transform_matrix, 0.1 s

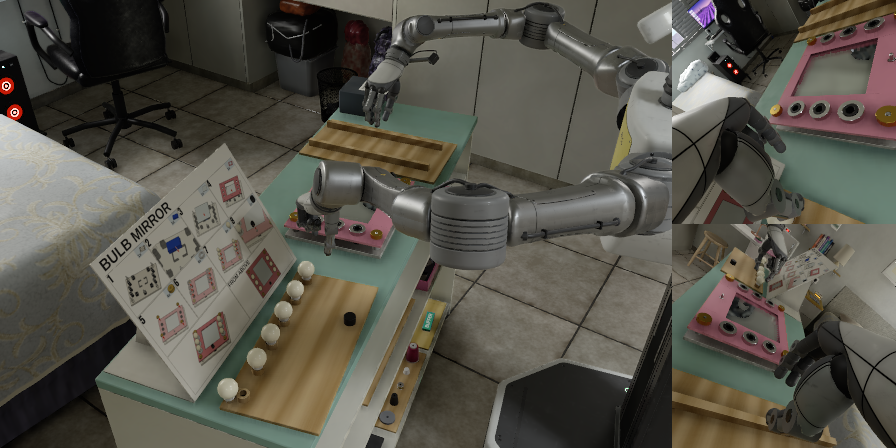R 696 -251 947, 6 16 -98, 30 94 17, 36, tips 14 25 134, 26 77 136, 6 76 135, -11 44 71. L 664 242 909, 0 -1 -100, -74 68 0, 34, tips 13 -16 134, 16 -86 135, 6 -47 80, -11 -44 71. Base. Camera 242 1255 1740, 29 -76 -59, -93 -36 -1
right matrix: -0.953 0.297 0.060 0.696 0.303 0.939 0.163 -0.251 -0.008 0.174 -0.985 0.947; gripper: 0.036; thumb: 0.014 0.025 0.134; index: 0.026 0.077 0.136; middle: 0.006 0.076 0.135; ring: -0.011 0.044 0.071
left matrix: -0.677 -0.736 -0.004 0.664 -0.736 0.677 -0.005 0.242 0.006 -0.001 -1.000 0.909; gripper: 0.034; thumb: 0.013 -0.016 0.134; index: 0.016 -0.086 0.135; middle: 0.006 -0.047 0.080; ring: -0.011 -0.044 0.071
base: 0.000 0.000 0.000

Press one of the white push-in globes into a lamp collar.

right matrix: -0.953 0.297 0.060 0.696 0.303 0.939 0.162 -0.251 -0.008 0.173 -0.985 0.947; gripper: 0.037; thumb: 0.014 0.024 0.134; middle: 0.006 0.077 0.136
left matrix: -0.652 -0.758 0.002 0.676 -0.758 0.652 0.001 0.277 -0.002 -0.001 -1.000 0.905
